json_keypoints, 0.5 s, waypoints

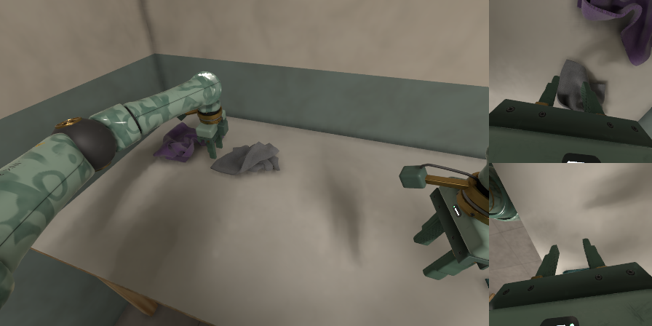R 410 -210 973, -1 0 -100, 100 -1 -1, 46. L 653 278 883, 8 0 -100, 100 1 8, 42. Base. Head 18 42. Camera 178 26 1303, 71 23 -67, 31 -95 0
{"right": {"points": [411.0, -209.6, 1092.9, 376.9, -209.4, 973.1, 443.4, -210.0, 972.6]}, "left": {"points": [643.7, 278.6, 1002.7, 683.8, 278.5, 885.4, 621.9, 277.8, 880.6]}, "base": [0.0, 0.0, 0.000], "head": [0.315, 0.734]}

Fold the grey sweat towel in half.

{"left": {"points": [647.1, 283.7, 934.5, 682.0, 283.4, 815.6, 620.0, 282.6, 813.5]}, "base": [0.0, 0.1, 0.000]}
